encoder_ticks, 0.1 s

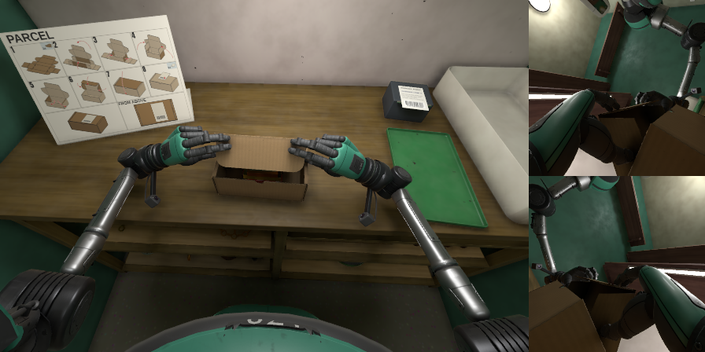R joints 14 21 -15 79 137 -75 -134, 461 -59 132, 45 87 -19, -36 37 86, 76, tips 13 4 125, 24 92 126, 6 98 125, -10 41 61, -22 40 55. L joints 19 20 -6 68 133 -91 -129, 468 127 131, 37 -91 -19, 39 34 -86, 76, tips 13 -3 125, 24 -92 126, 6 -96 125, -10 -41 61, -21 -40 55. Torso joints 295. Base. Head 3 50. Camera 106 4 540, 58 4 -82, 6 -100 0
2203,2285,1876,2951,3602,1196,527,76,13,4,125,24,92,126,6,98,125,-10,41,61,-22,40,55,2263,2280,1978,2825,3559,1009,581,76,13,-3,125,24,-92,126,6,-96,125,-10,-41,61,-21,-40,55,295,0,0,2048,2084,2621

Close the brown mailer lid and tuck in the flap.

2207,2284,1873,2947,3599,1198,530,61,15,6,126,24,91,126,6,93,125,-10,41,61,-21,40,55,2261,2283,1978,2832,3558,1013,588,61,15,-5,126,24,-92,126,6,-91,125,-10,-41,61,-21,-40,55,295,0,0,2048,2085,2621
